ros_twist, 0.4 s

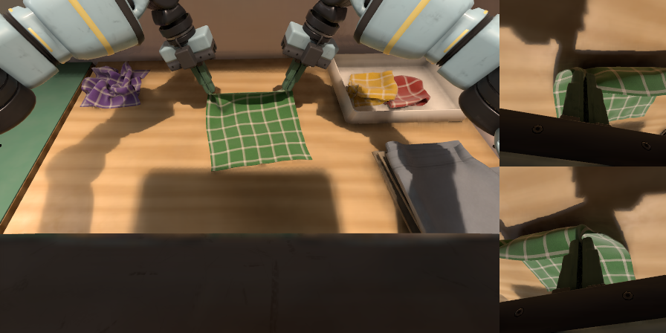R 622 -100 883, -9 32 -94, -2 -95 -32, 2. L 619 106 877, -10 -30 -95, 3 -96 29, 2. Base. Head 0 62. Camera 202 0 1218, 47 0 -88, 0 -100 0

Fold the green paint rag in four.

right_twist: {linear: {x: -0.060, y: -0.019, z: 0.046}, angular: {x: 0.00, y: -0.24, z: 0.14}}
right_gripper: {position: 0.000}
left_twist: {linear: {x: -0.079, y: -0.020, z: 0.045}, angular: {x: 0.00, y: -0.23, z: 0.13}}
left_gripper: {position: 0.000}
cmd_vel: {linear: {x: 0.000, y: 0.000}, angular: {z: 0.000}}
head: {pan: 0.00, tilt: 0.00}
